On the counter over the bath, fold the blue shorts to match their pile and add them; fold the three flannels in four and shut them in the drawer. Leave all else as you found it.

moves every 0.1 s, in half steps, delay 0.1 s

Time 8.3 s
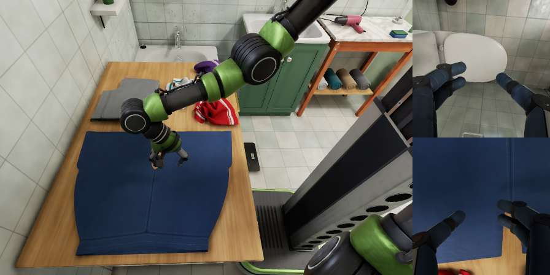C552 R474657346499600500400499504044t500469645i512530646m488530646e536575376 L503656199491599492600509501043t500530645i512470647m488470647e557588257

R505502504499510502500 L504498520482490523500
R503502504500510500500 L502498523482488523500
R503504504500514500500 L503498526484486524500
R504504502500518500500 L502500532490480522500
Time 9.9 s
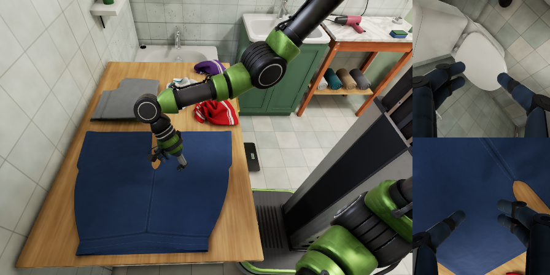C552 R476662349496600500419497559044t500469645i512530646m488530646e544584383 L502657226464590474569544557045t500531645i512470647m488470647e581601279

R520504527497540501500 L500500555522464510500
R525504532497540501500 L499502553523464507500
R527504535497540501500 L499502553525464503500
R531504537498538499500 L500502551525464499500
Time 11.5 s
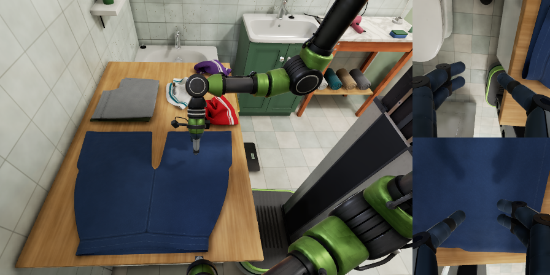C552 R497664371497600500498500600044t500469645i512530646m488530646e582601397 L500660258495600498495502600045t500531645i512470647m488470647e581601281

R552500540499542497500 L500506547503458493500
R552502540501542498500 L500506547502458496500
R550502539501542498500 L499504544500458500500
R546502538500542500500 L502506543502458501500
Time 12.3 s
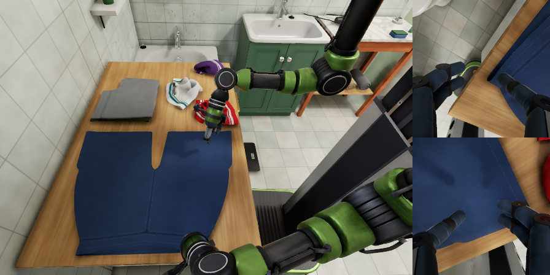C552 R513665384499600500546501589044t500469645i512530646m488530646e606602399 L500662273500600500448500585045t500531645i512470647m488470647e590602286

R533504525500538500500 L501510536499462502500
R531506524500538500500 L500510533500462500500
R529508523500538500500 L502512532500464500500
R528508520500536500500 L500512531502466501500
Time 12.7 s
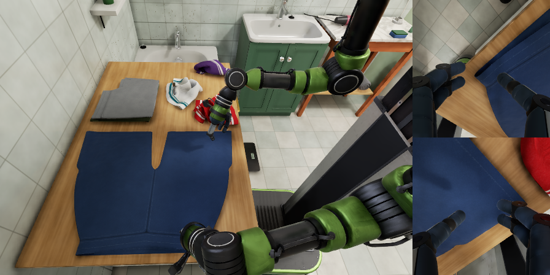C552 R518666388500600499565501576044t500469645i512530646m488530646e615601398 L500664279500600500430500571045t500531645i512470647m488470647e595603288

R526508519500534500500 L501514529501466503500
R525510517500534500500 L500514527499468502500
R524510516500532500500 L500514527500468500500
R523510513500532500500 L501512525500470500500
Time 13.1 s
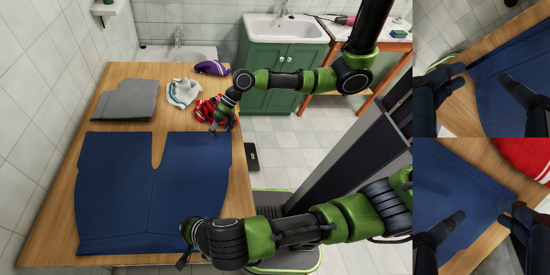C552 R522668391500600499579501561044t500469645i512530646m488530646e621600397 L500667284500600500417500556045t500531645i512470647m488470647e599602289

R520510514502530501500 L502512523500470500500
R521510512502530501500 L502512523500472500500
R517510510500526500500 L501512521499474502500
R513506506500518500500
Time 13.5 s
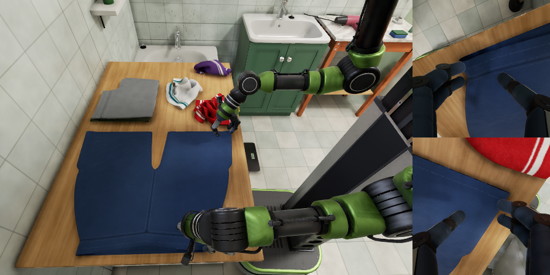C552 R526669393500600500589501545044t500469645i512530646m488530646e626598397 L500669288500600500409500541045t500531645i512470647m488470647e601602289

hold
L502500501500498500500
hold
hold
hold
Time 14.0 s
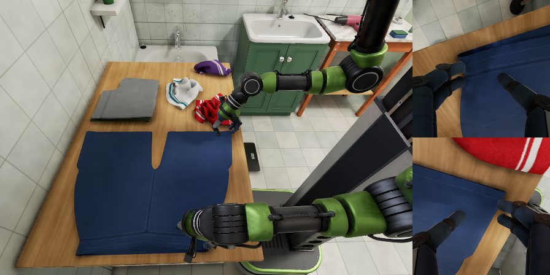C552 R527670394500600500592500540044t500469645i512530646m488530646e628598397 L500670290500600500407500536045t500531645i512470647m488470647e602602289

hold
hold
R504498502 L501500498
hold
hold
L501500498
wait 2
R503500499
R504504500500502500500 L504504502500498500500
R506510501 L507510503500496500500
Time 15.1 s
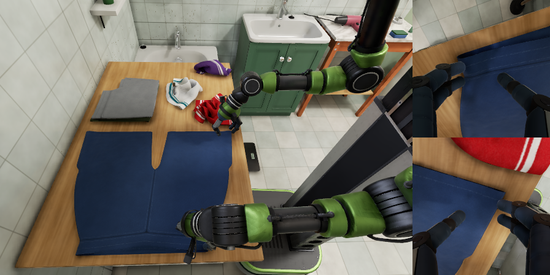C552 R527670394500600500592500540044t500469645i512530646m488530646e628598397 L500670289500600500407500536045t500531645i512470647m488470647e602602289

R509516500500504500500 L511516505
R509520500500504500500 L513518504500496500500
R509520500501506498500 L513518504500496500500
R506518501 L512516503500494500500
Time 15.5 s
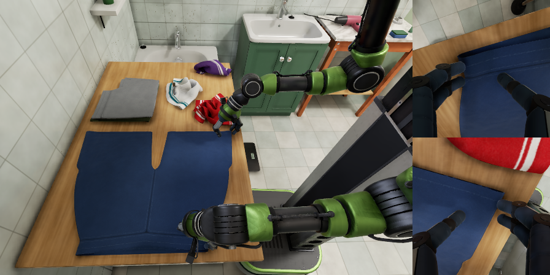C552 R528672394500600500592500538044t500469645i512530646m488530646e628597397 L501672290500600500406500534045t500531645i512470647m488470647e602602289

R504510500 L509512504
L505506503
hold
hold
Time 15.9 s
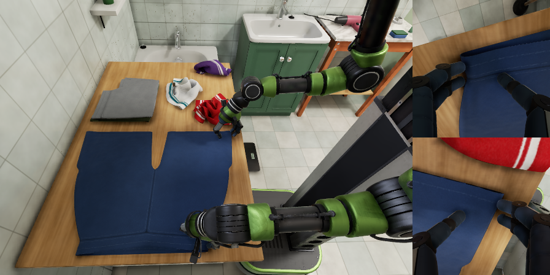C552 R528675394501600500593499537044t500469645i512530646m488530646e628597397 L502675290500600500405500531045t500531645i512470647m488470647e603602289

R502500501
R502502501 L500500500
R502504501 L500502500
R502504501 L502504501
R502504501 L502506501
R503504499 L502506501
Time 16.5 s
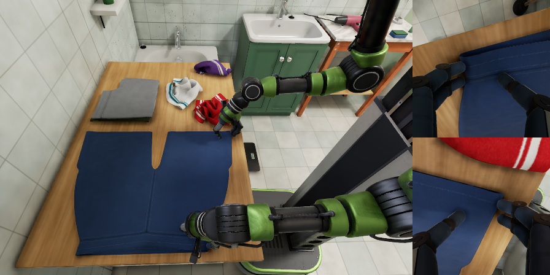C552 R529675394501600500593499537044t500469645i512530646m488530646e628597397 L502675290500600500405500531045t500531645i512470647m488470647e603602289

R503504499 L503506499
R503504499 L503506499
R502506501 L503506499
R500506500 L502506501
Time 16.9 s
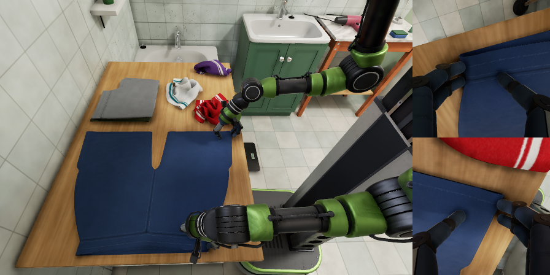C552 R529676394501600500593499537044t500469645i512530646m488530646e628598397 L502676290500600500405500531045t500531645i512470647m488470647e603602289

R500506500 L502504501
R500504500 L502504501
R502504501 L502506501
R502504501
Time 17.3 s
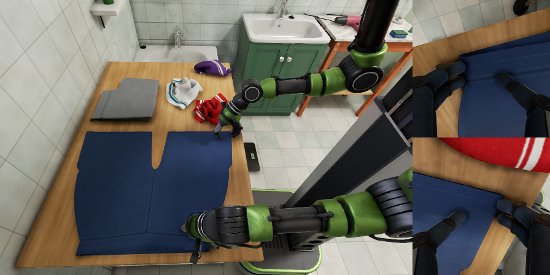C552 R529677394501600500593499537044t500469645i512530646m488530646e628598398 L502677290500600500405500531045t500531645i512470647m488470647e603602289

L502504501
hold
Rt500499500
hold
Ri500501500 Lt500501501
Rt500499501
hold
Rt500504500i500496500m500495500 Lt500495500i500505500m500505500
R502504501t500505500
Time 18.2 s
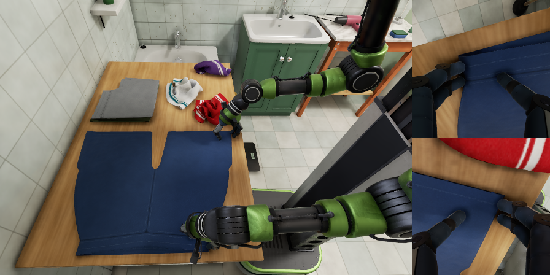C552 R529677394500600500593500537044t500469645i512530646m488530646e628598397 L502677290499600500405499531045t500531646i512469647m488470647e603602289

Ri500495500 Lt500495500i500505500m500505500
Rt500505500i500496500m500495500 Lt500495500i500505500m500505500
Rt500505500i500496500 Lt500495500i500505500m500505500
R504504500i500496500m500496500 Lt500495500i500505500m500505500
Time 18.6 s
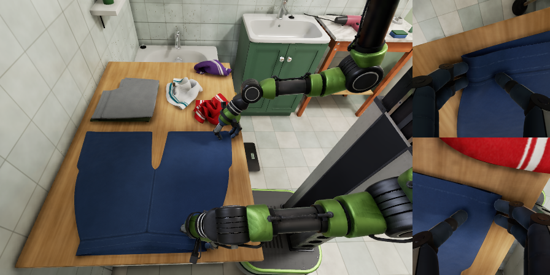C552 R528677394500600500593500537036t500472645i512526646m488525646e628598397 L502677291499600500405499531036t500528646i512474647m488475647e603602289

Rt500505500i500496500m500495500 Lt500500499i500505500m500505500
Rt500499500i500496500 L505504498501500498500t500501500i500505500m500505500
Rt500499500i500496500m500496500 Li500505500m500505500
Ri500496500m500495500 L503504499i500505500m500506500
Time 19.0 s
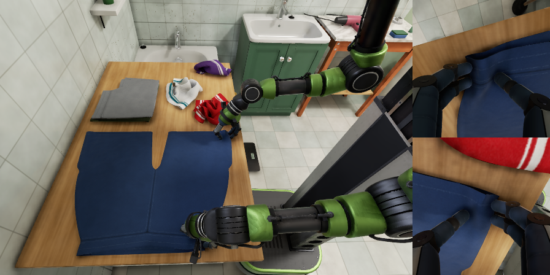C552 R528677394500600500593500537029t500474646i512521646m488519646e628598397 L502677291499600500405499531030t500527645i512480647m488481647e603602289

Ri500496500 Li500505500m500506500
Ri500496500m500495500 Li500506500m500506500
Ri500495500m500495500 Li500506500m500506500
Rm500495500 Li500506500m500506500
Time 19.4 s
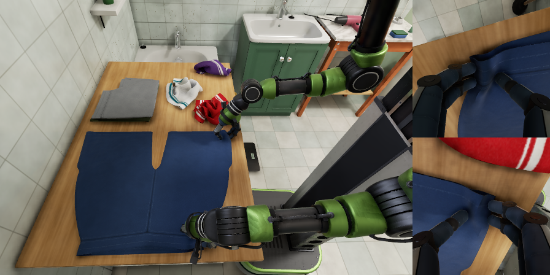C552 R528677394500600500593500537026t500473645i512517646m488515647e628598397 L502677290499600500405499531025t500528646i512485647m488487647e603602289

Ri500495500m500495500 Li500506500m500506500
Ri500495500m500495500 Li500506500m500507499
Ri500495500m500495500 Li500506500m500507499
R503506499i500495500m500495500 Li500506500m500506500
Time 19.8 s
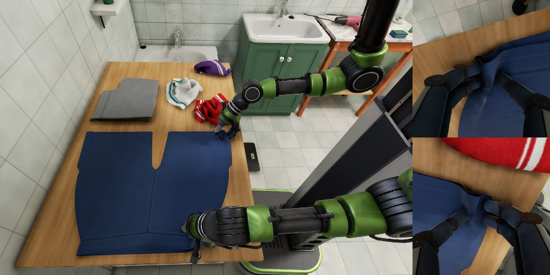C552 R528677394500600500593500537021t500473645i512512647m488509647e628598397 L502677290499600501405499531018t500528646i512492647m488493647e603602289

Ri500495500m500494500 L503504499i500506500
R503504499i500495500m500494500 Lt500495499i500504498m500503498
Ri500495500m500495499 Lt500485496i500510495m500510495
Ri500495500 Lt500476492i500515492m500516491
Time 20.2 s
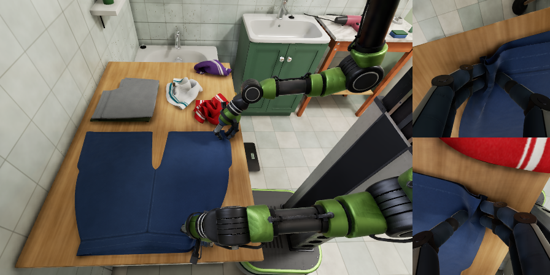C552 R528677394500600500593500537015t500473645i512506647m488504647e628598397 L502677290499600501405499531012t500528646i512498647m488499647e603602289

Ri500495500 Lt500477491i500514492m500515491
Rt500509498i500495497m500493497 Li500513493m500515492
Rt500518495i500489494m500487494 L503504499
Rt500524491i500486491m500482491
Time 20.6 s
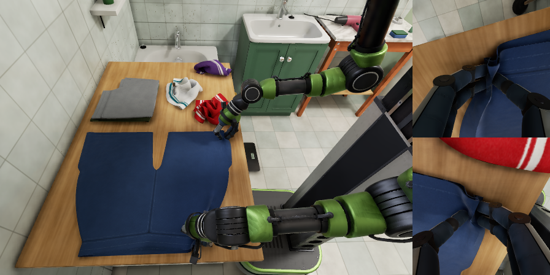C552 R528677394500600500593500537009t500474645i512501646m488500646e628598398 L502678291499600501405499531002t500521644i512502644m488502645e603602289

Ri500487493
R504504502t500520492
hold
L503506499
hold
L503504499
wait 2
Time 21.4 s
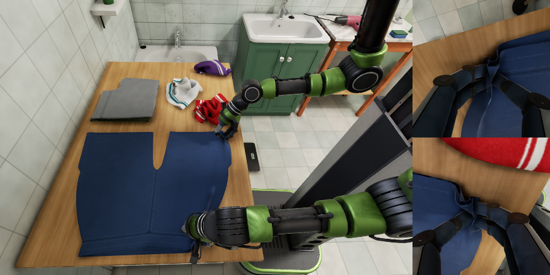C552 R528678394500600500593500537000t500479644i512497644m488497645e627598397 L502678291499600501405499531002t500521644i512502644m488502645e603602289

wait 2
R506500501 L507502499
R509496500 L512498499
R513490502 L513494500
R515486501 L516490499
R515480501 L516486499498500499500
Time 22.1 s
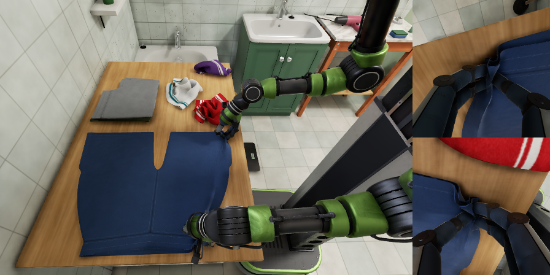C552 R529677394500600500593500537000t500480644i512497644m488497645e628597397 L503677290500600500405500531002t500521644i512502644m488502645e604602289

R517476502i500488493 L518482500
R517472502 L520478501
R517472502 L520478501
R517468502m500486491 L520476501
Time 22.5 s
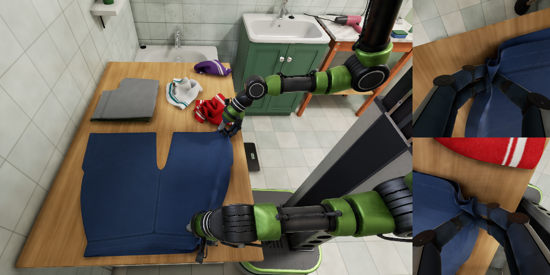C552 R532673394500600500593500537000t500480644i512497644m488497645e631596397 L506674290500600500405500531002t500521644i512502644m488502645e607602289

R518466500 L520474501500502500500
R516462499 L522472500
R515460501 L522470500
R515458501 L520470501
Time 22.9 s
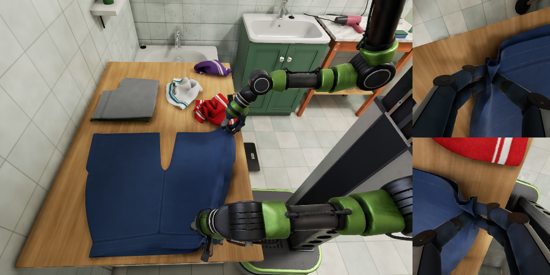C552 R534667394500600500593500537000t500480644i512497644m488497645e635595397 L509670291500600500405500532002t500521644i512502644m488503645e611601289

R513456500501500503500 L520468501
R513454500 L518466500
R513454500501500503500 L518464500
R511452501500500504500 L518466500499500502500
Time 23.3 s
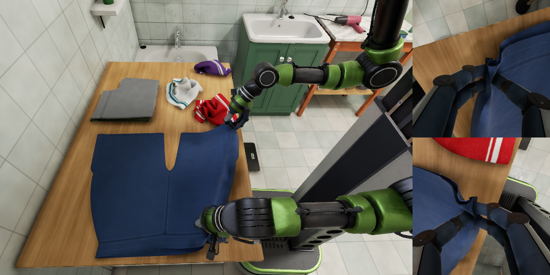C552 R537659394499600500593500537000t500480644i512497644m488497645e639593397 L512664291500600500405500532002t500521644i512502644m488503645e614601289

R512454499 L518466500
R512452499499498506500 L517466502500500504500
R509452500 L517464502
R509454500499498506500 L515466501500500504500
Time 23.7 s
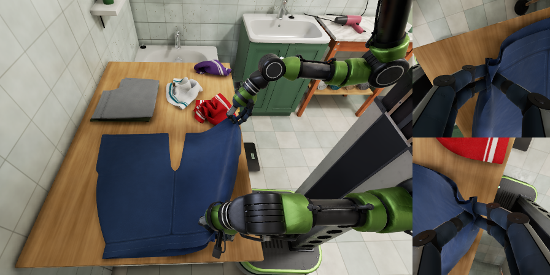C552 R538651394496600500593503537000t500480644i512497644m488497645e642591397 L515659291499600500405499532002t500521644i512502644m488503645e618600289

R509456500499498506500 L513466500
R507458499499498506500 L511470501500500504500
R506460501500498504500 L511472501
R504464500500498504500 L509474500500500504500
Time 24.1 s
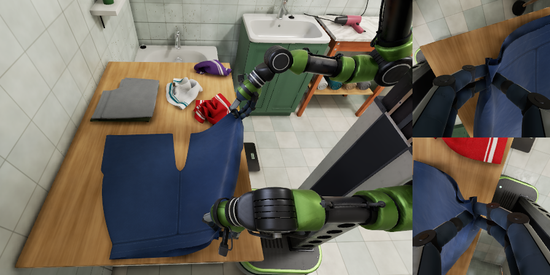C552 R539644394493600500592507538000t500480644i512497644m488497645e645590396 L517653291496600500405497532002t500521644i512502644m488503645e622599290

R504468500500498504500 L507476499
R503472499500498504500 L506478501
R503476499 L506482501499498502500
R503484499
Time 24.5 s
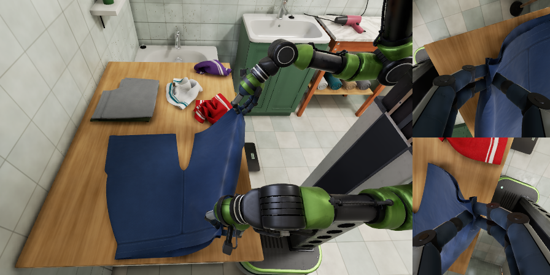C552 R540638394490600500591509539000t500480644i512497644m488497645e647588396 L518649291495600500406495532002t500521644i512502644m488503645e624598290

R503492499499500502500 L503494499
hold
hold
hold
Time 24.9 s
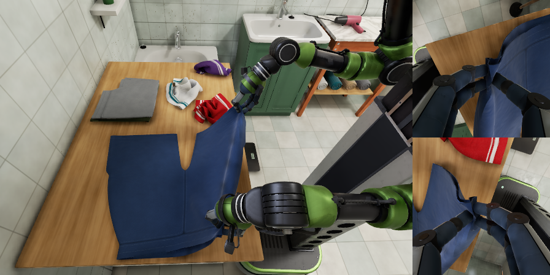C552 R540637394490599500591510539000t500480644i512497644m488497645e648588396 L519648291494600499405495532002t500521644i512502644m488503645e625598290

hold
hold
L500500500
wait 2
R491492500 L496498500
R483486498 L491494500
R474480499 L487492498
R469480496 L486492498
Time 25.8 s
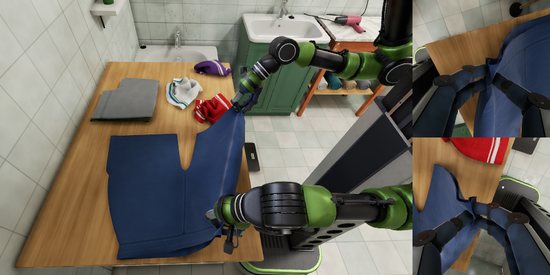C552 R539636394490599500591510539000t500480644i512497644m488497645e647589396 L518648291494600499405495532002t500521644i512502644m488503645e624598290

R464478496501500498500 L483492498
R462476495 L481492498
R458476495 L479492499
R456474494 L479492497
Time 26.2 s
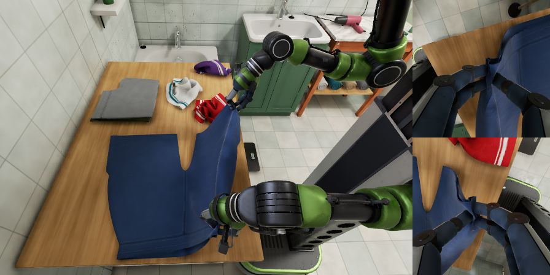C552 R533633393490600500591509540000t500480644i512497644m488497645e640593397 L515647290494600499405495532002t500521644i512502644m488503645e621599290

R452474494 L477492498
R449474495 L475492497
R445476494 L475492497502502501500
R443478495501500498500 L473492496
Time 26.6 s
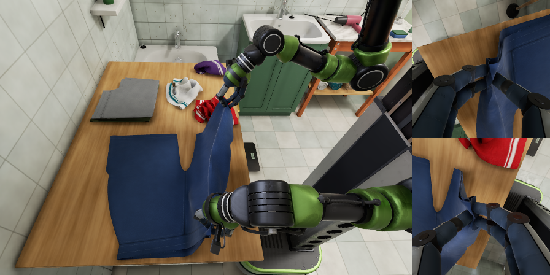C552 R525628392491600500591509540000t500481644i512497644m488497645e629597398 L511646290494600499405495532002t500521644i512502644m488503645e616600289

R439480493 L470492497
R438480495 L469494496
R436482494 L468494498
R435484493 L469494496
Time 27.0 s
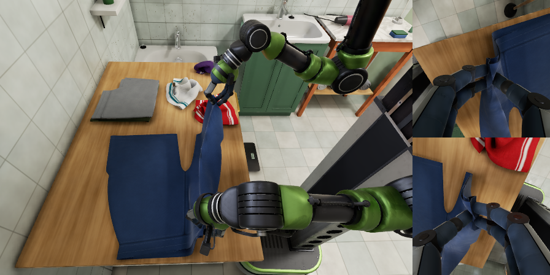C552 R514625391492600501592508540000t500481644i512497644m488497645e616601399 L506644290494600500406494533002t500521644i512502644m488503645e611601289

R433486492498500499500 L466494497
R433488492 L466496497
R432490494 L466496497
R432492494500500500500 L466498497
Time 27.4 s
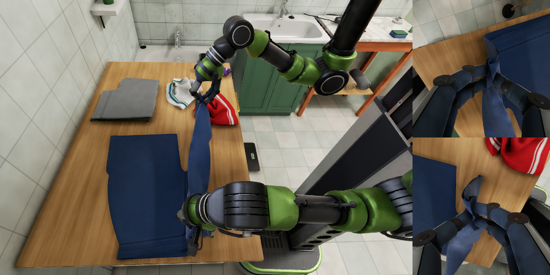C552 R503623390492600500592507540000t500481644i512497644m488497645e602602399 L500644289494600500406494532002t500521644i512502644m488503645e605602289

R432494494 L466498497
R431496491 L464498496
R431498491500500500500 L464498496
R432500494 L464500496
